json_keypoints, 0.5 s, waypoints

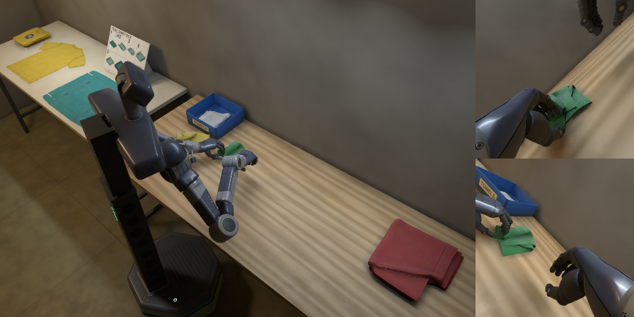R 449 -122 913, 20 14 -97, 81 53 24, 23, tips 15 28 124, 21 66 125, 4 66 126, -13 66 122, -27 68 110. L 427 101 826, 50 -9 -86, -85 15 -50, 23, tips 15 -28 124, 21 -66 126, 4 -66 125, -12 -67 122, -28 -68 109. Base. Camera -253 -1320 2305, 35 63 -69, 84 -53 -6
{"right": {"points": [425.0, -138.9, 1029.3, 431.3, -133.7, 907.6, 466.3, -110.7, 918.1], "thumb": [14.8, 27.8, 124.1], "index": [20.9, 65.7, 125.4], "middle": [4.4, 66.3, 125.7], "ring": [-12.8, 66.1, 121.6], "little": [-27.3, 68.4, 109.5]}, "left": {"points": [367.4, 111.1, 929.3, 408.4, 104.0, 814.7, 445.2, 97.5, 836.4], "thumb": [15.1, -27.7, 124.3], "index": [21.0, -65.8, 125.6], "middle": [3.7, -65.9, 125.3], "ring": [-12.3, -66.5, 121.8], "little": [-27.7, -68.2, 109.0]}, "base": [0.0, 0.0, 0.000]}

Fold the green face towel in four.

{"right": {"points": [412.8, -81.3, 1007.6, 427.3, -69.1, 887.1, 459.2, -43.2, 901.4], "thumb": [14.7, 27.1, 124.6], "index": [20.6, 65.7, 125.3], "middle": [4.4, 66.2, 125.8], "ring": [-13.0, 66.2, 121.1], "little": [-27.2, 68.6, 109.5]}, "left": {"points": [367.5, 111.2, 927.9, 406.4, 104.6, 812.0, 447.2, 97.4, 836.1], "thumb": [15.0, -22.9, 124.9], "index": [21.0, -65.8, 124.6], "ring": [-12.3, -66.7, 121.7], "little": [-27.6, -68.3, 108.9]}, "base": [0.0, -0.1, 0.000]}
